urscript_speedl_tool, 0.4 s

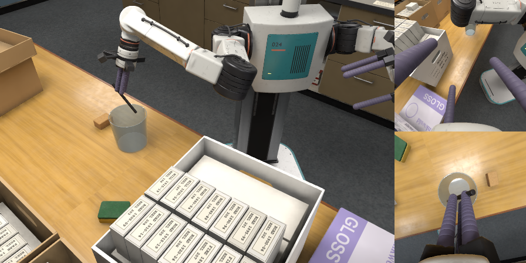R -276 672 1002, -28 94 -21, -95 -23 20, 12. L 407 492 761, -87 48 14, 11 -9 99, 116. Camera 919, 0 66 76, 100 0 0

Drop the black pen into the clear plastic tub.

speedl(in_tool([-0.025, -0.025, 0.091, 0.00, 0.00, 0.00]), a=5) # right
rq_move(255) # right
speedl(in_tool([0.000, 0.000, 0.000, 0.00, 0.00, 0.00]), a=5) # left
rq_move(0) # left
